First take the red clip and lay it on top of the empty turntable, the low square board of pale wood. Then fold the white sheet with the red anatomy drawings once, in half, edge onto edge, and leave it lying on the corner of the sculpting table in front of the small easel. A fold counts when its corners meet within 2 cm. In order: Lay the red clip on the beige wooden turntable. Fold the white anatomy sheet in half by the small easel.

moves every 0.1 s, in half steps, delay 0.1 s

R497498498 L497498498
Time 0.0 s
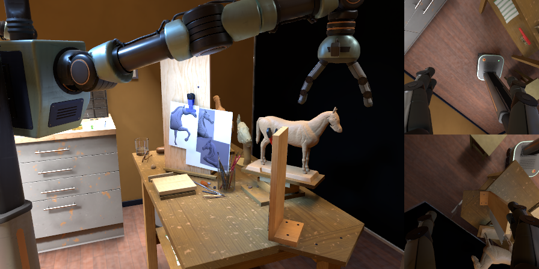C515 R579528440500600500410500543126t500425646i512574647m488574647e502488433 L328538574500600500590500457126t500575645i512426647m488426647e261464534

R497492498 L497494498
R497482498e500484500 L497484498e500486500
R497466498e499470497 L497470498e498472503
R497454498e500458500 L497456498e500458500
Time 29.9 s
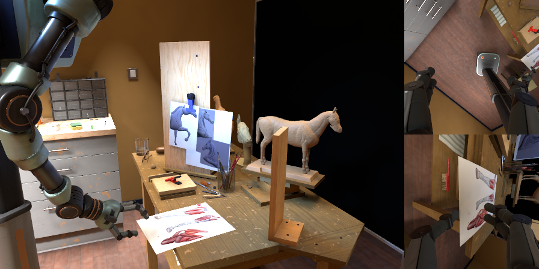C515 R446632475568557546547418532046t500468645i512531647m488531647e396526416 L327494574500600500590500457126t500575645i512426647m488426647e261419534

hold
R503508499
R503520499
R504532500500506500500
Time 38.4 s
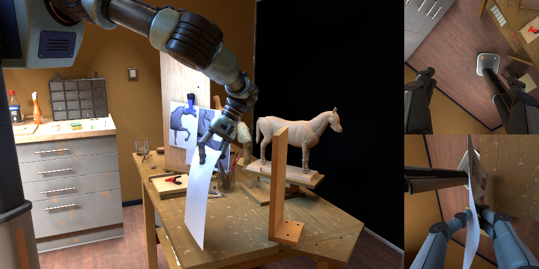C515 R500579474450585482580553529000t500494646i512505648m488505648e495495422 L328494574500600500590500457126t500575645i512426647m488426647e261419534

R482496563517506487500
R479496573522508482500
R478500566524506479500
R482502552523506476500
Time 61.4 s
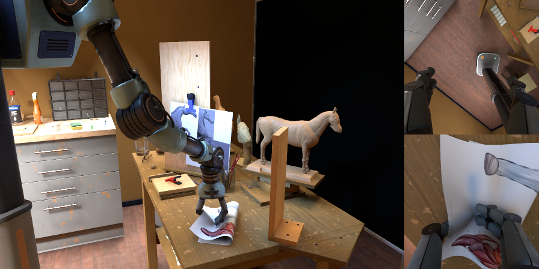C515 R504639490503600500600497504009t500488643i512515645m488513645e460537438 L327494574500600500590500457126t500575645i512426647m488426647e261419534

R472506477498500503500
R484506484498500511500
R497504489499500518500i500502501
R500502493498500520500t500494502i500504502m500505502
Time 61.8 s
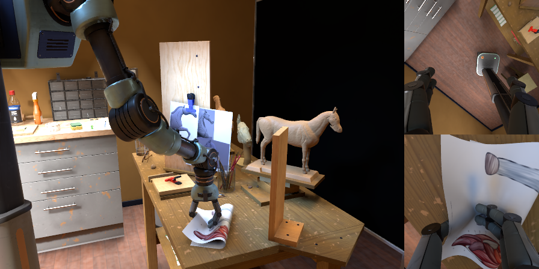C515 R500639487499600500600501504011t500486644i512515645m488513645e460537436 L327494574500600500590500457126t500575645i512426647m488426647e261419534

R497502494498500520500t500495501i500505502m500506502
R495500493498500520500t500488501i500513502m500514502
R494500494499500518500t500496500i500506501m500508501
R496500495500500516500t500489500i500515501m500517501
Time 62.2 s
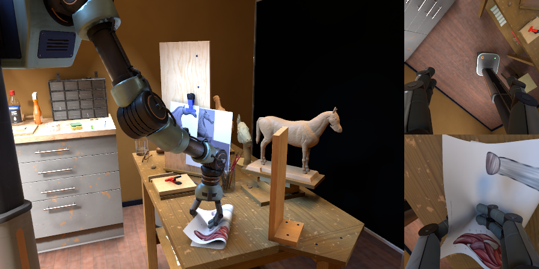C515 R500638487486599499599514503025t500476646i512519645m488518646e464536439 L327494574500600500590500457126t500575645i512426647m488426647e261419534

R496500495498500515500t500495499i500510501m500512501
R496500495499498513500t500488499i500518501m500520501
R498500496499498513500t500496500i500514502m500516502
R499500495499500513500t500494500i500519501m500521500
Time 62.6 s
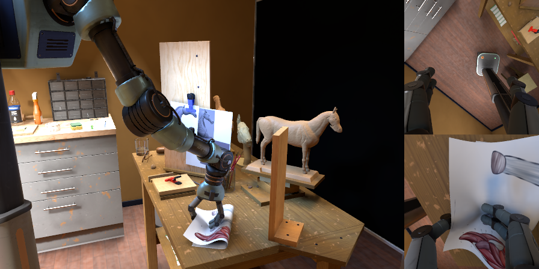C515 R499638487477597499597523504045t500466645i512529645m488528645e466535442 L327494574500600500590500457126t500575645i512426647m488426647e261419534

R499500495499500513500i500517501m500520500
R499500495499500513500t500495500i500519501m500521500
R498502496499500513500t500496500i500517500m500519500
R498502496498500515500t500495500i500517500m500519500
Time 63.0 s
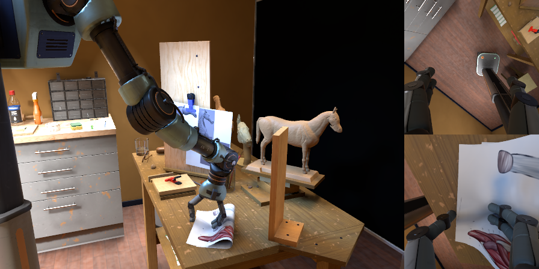C515 R498636487469595499595531503061t500462645i512539645m488540645e468535445 L327494574500600500590500457126t500575645i512426647m488426647e261419534

R499502497498498515500t500495500i500517500m500519500
R500502496500498516500t500495500i500517500m500518500
R500502496500500516500t500495500i500517500m500518499
R500504496499500513500t500496500i500517500m500518499
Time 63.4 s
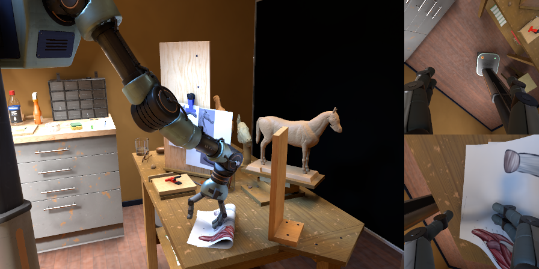C515 R497635487461592499592539503073t500456645i512546646m488546646e470534449 L327494574500600500590500457126t500575645i512426647m488426647e261419534

R498504496499498513500t500496500i500517500m500519499
R498504496500498512500t500496500i500518499m500519499
R498504496499500509500t500496500i500518499m500519498
R496506495t500495500i500518498m500520497
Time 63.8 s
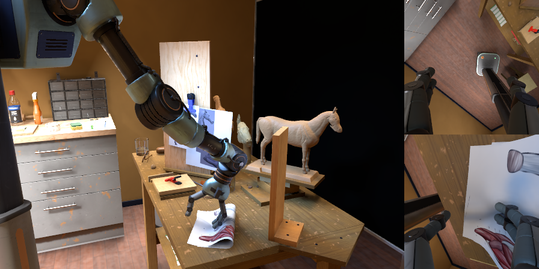C515 R497633487456590499590544503083t500451645i512551646m488551646e472534451 L327494574500600500590500457126t500575645i512426647m488426647e261419534

Rt500499500i500514499m500516498
Rm500513498
R505512496t500504500i500503500m500504500
R507514495i500497500m500496500
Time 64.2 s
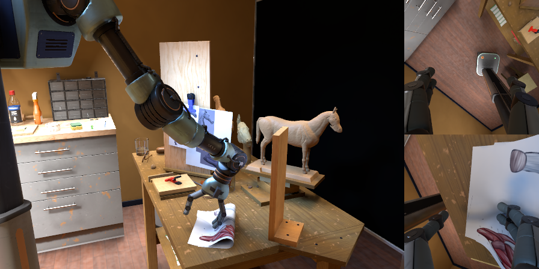C515 R496633487455589499589545503088t500449645i512554647m488554646e472534451 L327494574500600500590500457126t500575645i512426647m488426647e261419534

R506514497i500496500m500495500
R503512495i500495500m500495500
R500510496t500505500i500494500m500494500
R499510495t500501501i500497501m500497501
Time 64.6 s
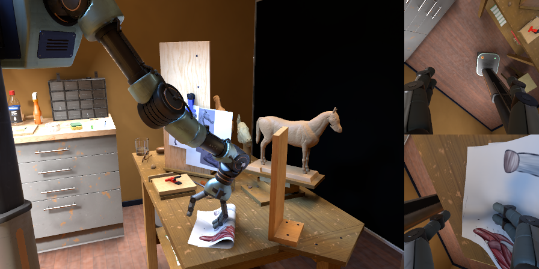C515 R499634487455590498589545503075t500452645i512544646m488544646e473533453 L328494574500600500590500457126t500575645i512426647m488426647e261419534

R496508495t500509500i500491500m500491500
R496508495t500502500i500498501m500497501
R496508495500498500500t500504500i500497501m500497501
R498508496500498496500t500505500
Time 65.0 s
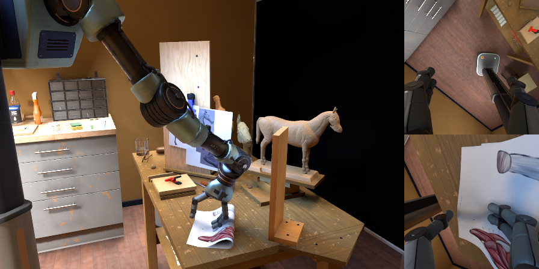C515 R500635487455589498589545503060t500458646i512535646m488536646e473533455 L327494574500600500590500457126t500575645i512426647m488426647e261419534

R498508496501500494500t500505500i500498501m500498501
R496510495501500491500t500505500
R496510495502500489500t500505500i500498501m500498501
R493510496501500487500t500505500
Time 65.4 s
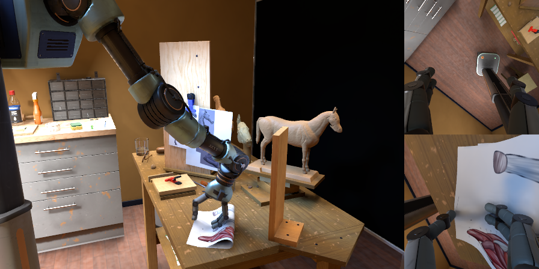C515 R500636487462592498592538503050t500463646i512530646m488531646e471534450 L327494574500600500590500457126t500575645i512426647m488426647e261419534

R493512496500500484500t500505500i500498501m500497501
R493512496500500484500t500505500
R493512496500500484500i500497501m500497501
R493512496501498482500t500506499i500497500m500497500
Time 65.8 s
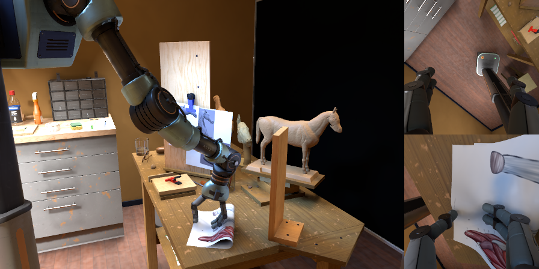C515 R501637487474597499597526503041t500468646i512526646m488526646e467535444 L327494574500600500590500457126t500575645i512426647m488426647e261419534

R493512496502498480500t500516495i500488497m500489497
R493512496502500480500t500526490i500481494m500481494
R496510495500500479500t500527489i500480494m500480494
R498506496501500478500t500517493i500486496m500485496
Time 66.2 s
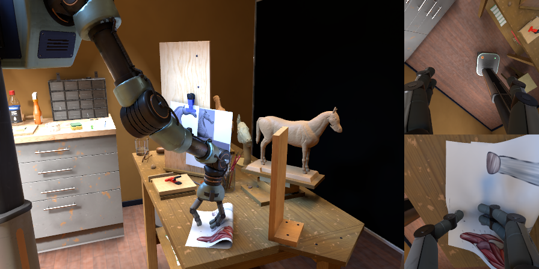C515 R501639487487599499599513503016t500483642i512515643m488516643e463536439 L328494574500600500590500457126t500575645i512426647m488426647e261419534

R495502497502500480500t500505500i500494500m500493500
Rt500482509i500516506m500517507
Rm500521507
Rt500483507i500516505m500523507
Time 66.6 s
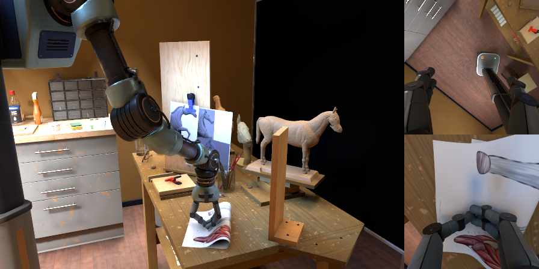C515 R500640486500600500600500503003t500489641i512509643m488510643e459537435 L327494574500600500590500457126t500575645i512426647m488426647e261419534

R501500498t500489504i500513504m500519505
Rt500491503i500511503m500517504
Rt500493502i500509502
Ri500508502m500512502
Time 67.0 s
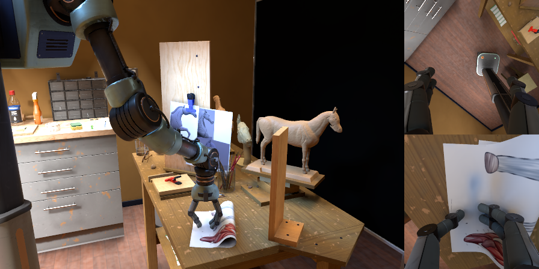C515 R500639487500600500600500503027t500478646i512521646m488522647e459537435 L327494574500600500590500457126t500575645i512426647m488426647e261419534

hold
Rm500510502
Rm500508502
Ri500505501m500507502
R502510497t500497501i500504501m500506502
R504516498t500496500i500506501m500507501
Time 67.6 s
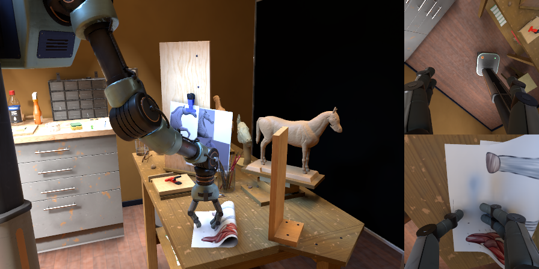C515 R500639487500600500600500503030t500476646i512523647m488524647e459537435 L327494574500600500590500457126t500575645i512426647m488426647e261419534

R508516498502502501500i500506501
R513516498502504501500
R517516498499506502500i500506502m500507502
R521514500499506502500t500502500i500500501m500500501
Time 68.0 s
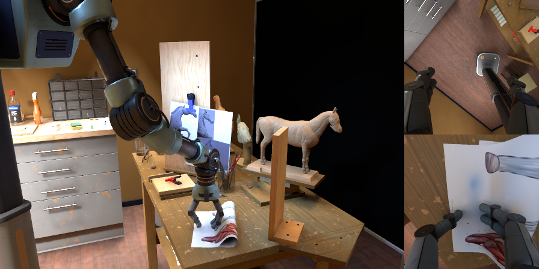C515 R501639487500600500600500502030t500475645i512521646m488523646e460537436 L326494573500600500590500457126t500575645i512426647m488426647e261419534

R522514499500506500500t500508498i500496499m500496499
R519514499500506500500t500512497i500494499m500493499
R514514499m500495499
hold
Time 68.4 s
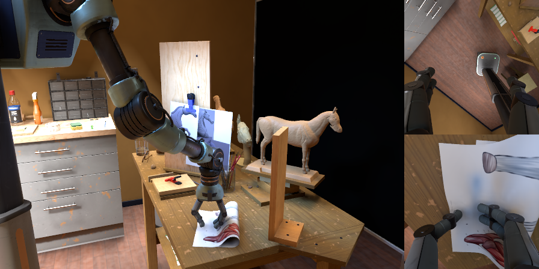C515 R504639488499600500600501497025t500475645i512517645m488519645e462537438 L327494574500600500590500457126t500575645i512426647m488426647e261419534

R506514497t500509498i500499500
Rt500506499i500501500m500500501
Rt500504500i500502501m500501501
Rt500503500i500503501m500502501
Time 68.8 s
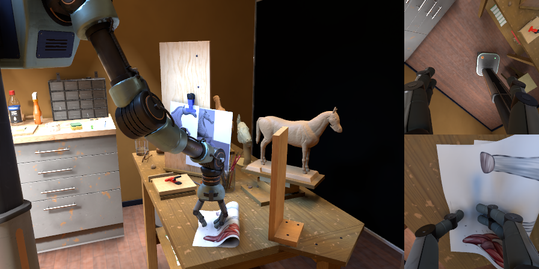C515 R505639488499600500600501497023t500477645i512516645m488518645e462537439 L327494574500600500590500457126t500575645i512426647m488426647e261419534

Rt500502500m500502501
Rt500502500i500503501m500502501
R505512496t500501500i500504501m500503501
R506510497t500499501i500507502m500505502
R509510496t500495501i500511502m500509502
R511510497t500496501i500509502m500507502
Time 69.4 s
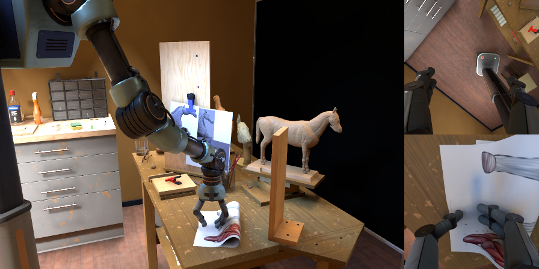C515 R505639488499600500600501497026t500476645i512518645m488520645e462536439 L327494574500600500590500457126t500575645i512426647m488426647e261419534

R511510497t500491501i500515502m500514502
R509510496t500494501i500512502m500512502
R509510496t500487500i500520501m500520501
R509510496t500491501i500516502m500516502
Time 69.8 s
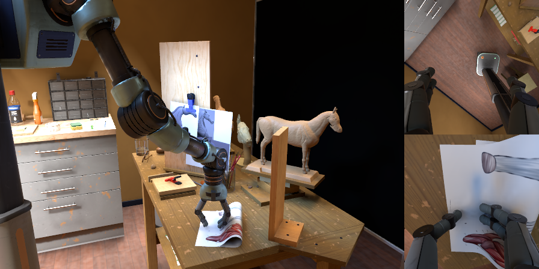C515 R507639488500600500600500497032t500474645i512523645m488522645e463536439 L327494574500600500590500457126t500575645i512426647m488426647e261419534

R509510496t500483501i500524501m500524501
R509510496t500485501i500522501m500522501
R507510495t500485501i500521501m500521501
Rt500492500i500515500m500516500
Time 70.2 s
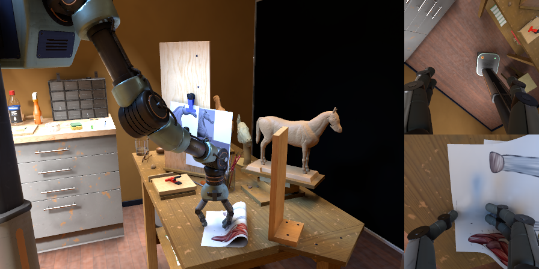C515 R508639488501600500600499497064t500459645i512541646m488540646e464536440 L327494574500600500590500457126t500575645i512426647m488426647e261419534

Ri500508500m500509500
Rt500499500i500502500m500503500
Rt500501500i500498501m500499501
Rt500502501i500496502m500496502
Rt500503501i500493502m500494502
R499510495t500505501i500491501m500492501
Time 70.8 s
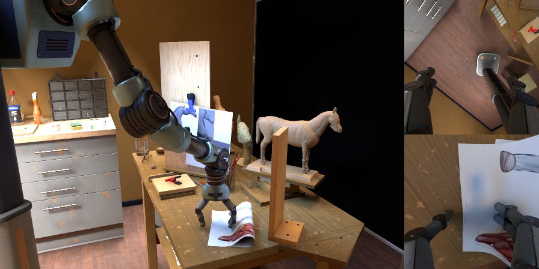C515 R509639488501600500600499497075t500455646i512548647m488548647e464536440 L327494574500600500590500457126t500575645i512426647m488426647e261419534

Rt500507501i500490501m500490501
Rt500508500i500488500m500489500
Rt500508500i500489500m500490500
Rt500508499i500490499m500491500
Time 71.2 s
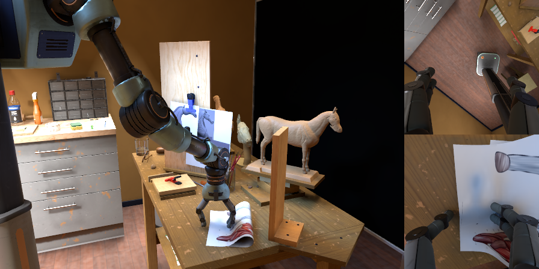C515 R509639488501600500600499497063t500459646i512540647m488540647e464536440 L327494574500600500590500457126t500575645i512426647m488426647e261419534

Rt500507499i500491499m500492500
Rt500506499i500493500
hold
hold
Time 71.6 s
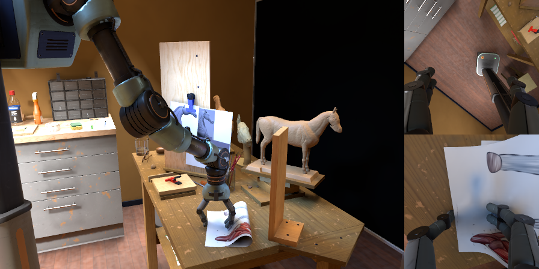C515 R510639488501600500600499497053t500464645i512534646m488535646e464536440 L327494574500600500590500457126t500575645i512426647m488426647e261419534

R494508494499502509500t500499500i500500501m500500501
R494506494500502516500i500501500
R494504494500500521500t500494500i500505500m500504500
R493502496501500522500t500494500i500506500m500505500
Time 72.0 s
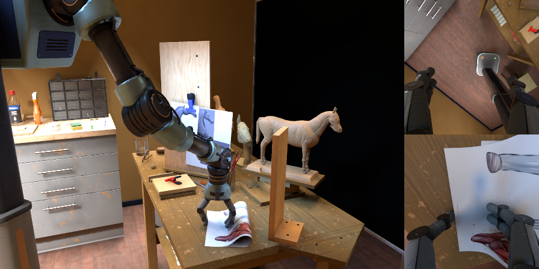C515 R509638488495600500600505497056t500463645i512536646m488537646e466535441 L327494574500600500590500457126t500575645i512426647m488426647e261419534

R490502494502500520500t500495500i500506500m500505500
R487502495502500517500i500506501m500504501
R480504495499500513500i500505501m500503501
R471506495498500511500m500502501
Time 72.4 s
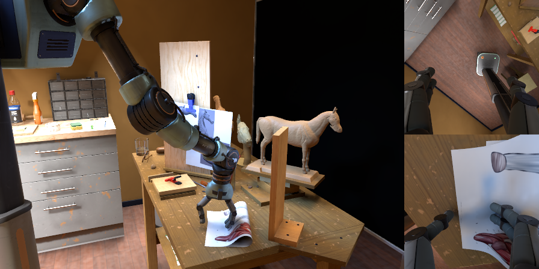C515 R508637488486599501599514497068t500458645i512543646m488544646e468535443 L328494574500600500590500457126t500575645i512426647m488426647e261419534

R464508495
R461508496m500498501
R463508497500500507500i500498500m500497501
R465508496501500510500i500497500m500496501
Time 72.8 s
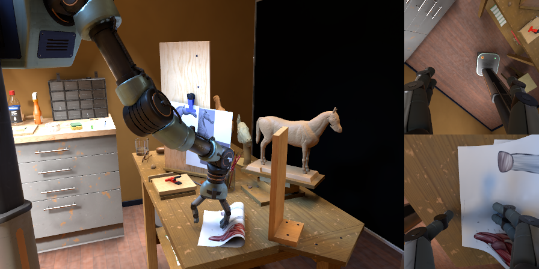C515 R502637488485599501599515497070t500458645i512546646m488545647e465535440 L327494574500600500590500457126t500575645i512426647m488426647e261419534

R471506497500500512500i500496501
R477506496500500512500i500496501m500495501
R483508497i500496501m500495501
Rm500495500
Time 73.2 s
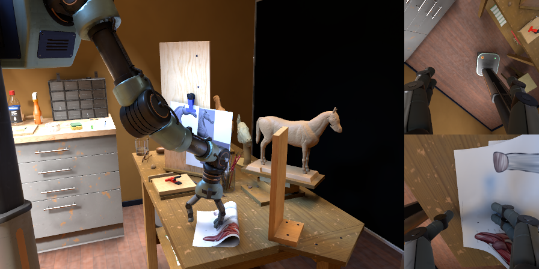C515 R498637488482598501598518497068t500458645i512542647m488543647e464536439 L327494574500600500590500457126t500575645i512426647m488426647e261419534

Ri500497500
R493508496
Rm500498501
hold
R498506496500502507500t500504500i500497500m500496500
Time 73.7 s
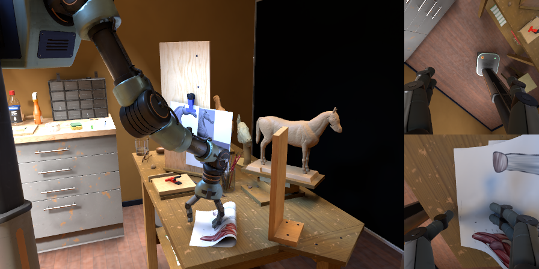C515 R498637488481598501598519497065t500458645i512540646m488540646e464536439 L327494574500600500590500457126t500575645i512426647m488426647e261419534

R502506497499502509500
R505506496t500506500i500496500m500496500
R503506495t500513498i500490499m500490499
R503506495500500507500t500501500i500499501m500499501
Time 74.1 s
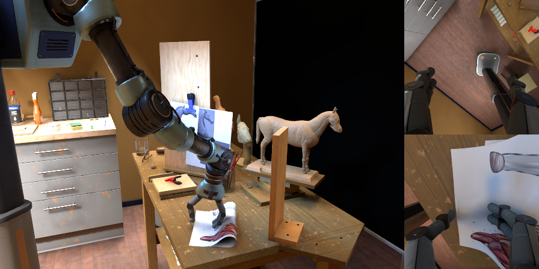C515 R499637488479598501598521496052t500465645i512534646m488534646e465535441 L328494574500600500590500457126t500575645i512426647m488426647e261419534

R504504498t500510499i500491500m500491500
R504504498500500507500t500520495i500485497m500485497
R504504498500498507500t500527491i500480495m500480495
R505502499500500507500t500522492i500482495m500482495
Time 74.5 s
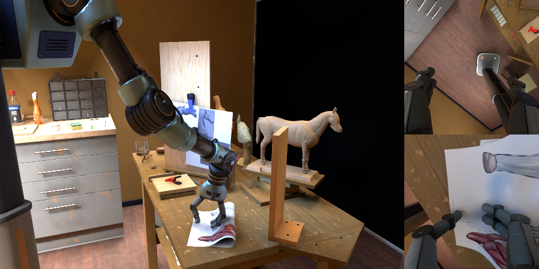C515 R500638487475597501597525497017t500485640i512519643m488519643e467535443 L328494574500600500590500457126t500575645i512426647m488426647e261419534

R507500500501500505500t500491505i500507504m500507504
R506500497501500505500t500483508i500514506m500513506
R506500497501500505500t500487507i500513506m500513506
R508500498500500504500t500496502i500508503
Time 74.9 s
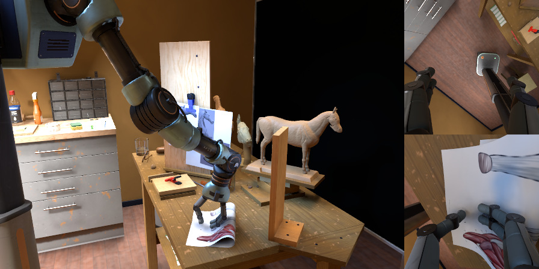C515 R502638488471596502596529497026t500477645i512521646m488520646e469535446 L328494574500600500590500457126t500575645i512426647m488426647e261419534

R508504498500500504500t500503500i500501502m500502502
R508506498499500506500t500508498i500495499m500496499
R509506496500500507500t500514495i500490497m500490497
R508506498t500502500i500498500m500498500
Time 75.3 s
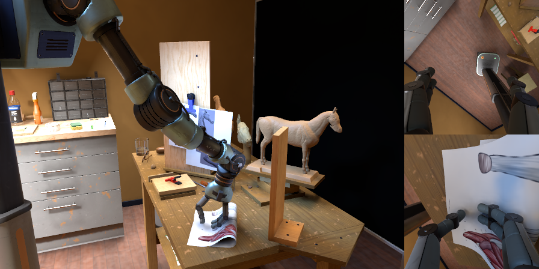C515 R503638488468595501595532497018t500482644i512517646m488517646e470534449 L327494574500600500590500457126t500575645i512426647m488426647e261419534

R508502498500500504500t500501500i500498500m500499500
R506500497500498504500t500507498i500494499m500494499
R506500497500500504500t500501502i500499502m500500502
R505502499t500500502i500499502m500500502
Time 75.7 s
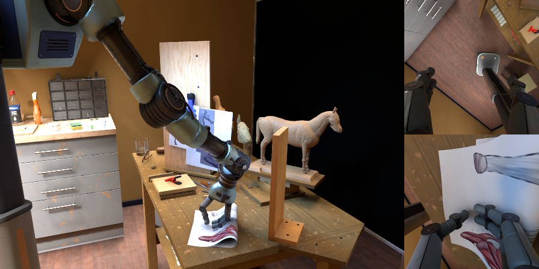C515 R505638487465594501594535497004t500489643i512510644m488510644e473533454 L328494574500600500590500457126t500575645i512426647m488426647e261419534

R505502499t500499503i500499502m500500502
R508502498t500503501i500497501m500498501
R508502498t500504500i500497501m500498501
R504504498500498496500t500505500i500497501m500498501
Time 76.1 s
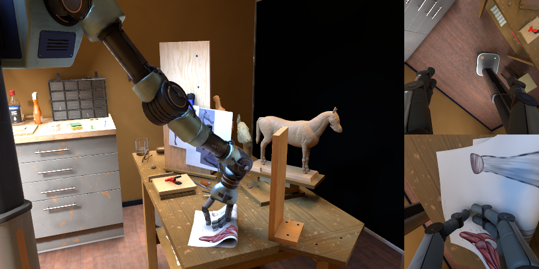C515 R507639487464593501593536496000t500490646i512506646m488507645e475532458 L328494574500600500590500457126t500575645i512426647m488426647e261419534

R499502497500498488500t500505500i500497501m500498501
R495502497500500479500t500505500i500497501m500498501
R492502498499500474500t500506499i500496500m500497501
R488502497499500469500t500506499m500497501
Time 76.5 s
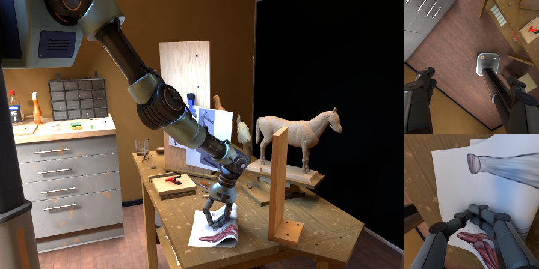C515 R507639487477597500597523497000t500493646i512502646m488503646e470534448 L328494574500600500590500457126t500575645i512426647m488426647e261419534

R488504497500500468500t500508496i500496498m500497498
R488504497501500466500t500518490i500488494m500489494
R489504498500500468500t500526484i500481490m500482490
R493504500500502479500t500525484i500480489m500482490
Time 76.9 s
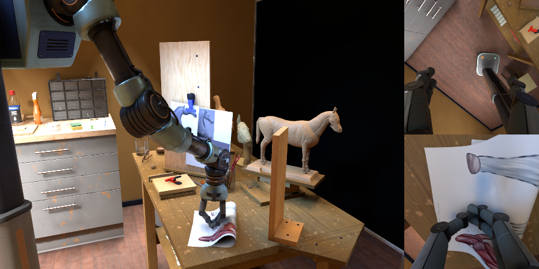C515 R505639487500600500600500497000t500499644i512500646m488500645e462536438 L328494574500600500590500457126t500575645i512426647m488426647e261419534

R496504500
hold
L501498498
R497504498501500498500
R497506498499500490500
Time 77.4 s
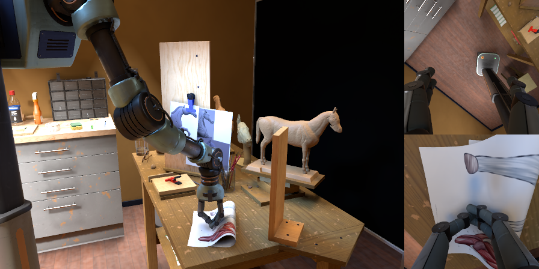C515 R505639487503600500600497496000t500500644i512499645m488500645e461537437 L328494574500600500590500457126t500575645i512426647m488426647e261419534

R495510497499500481500
R495510497499500474500
R495512497499500469500
R497512498499500465500
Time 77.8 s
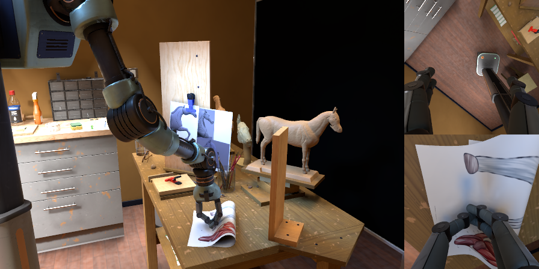C515 R505639487518598499598482497000t500500644i512499645m488499644e454538434 L327494574500600500590500457126t500575645i512426647m488426647e261419534

R497512498500500468500
R501512498500500477500t500514491i500491495m500492495
R508510498t500498498i500505500m500506500
R513510498t500486502i500516503m500515503
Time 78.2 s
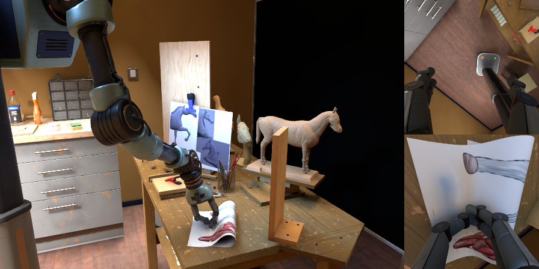C515 R505639487537593499593463497000t500500643i512498644m488499644e448540434 L327494573500600500590500457126t500575645i512426647m488426647e261419534

R517508498t500484503i500517503m500516503
R514502496t500482504i500518504m500517504
R511500497t500480505i500518504m500519505
R507502495t500480505i500514503m500515504
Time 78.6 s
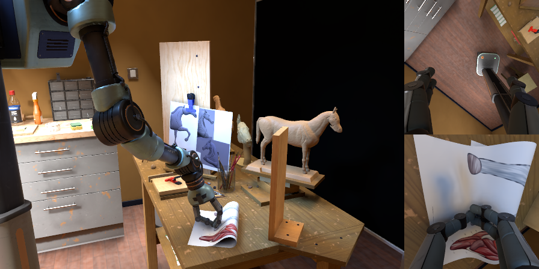C515 R508639488537593499593463497001t500493642i512512646m488510645e450540434 L327494574500600500590500457126t500575645i512426647m488426647e261419534

R505502496t500479506i500511502m500513503
R505502496500500500500t500479506i500508501
R505502496t500476505i500508500m500511501
R505504496t500476505i500505500
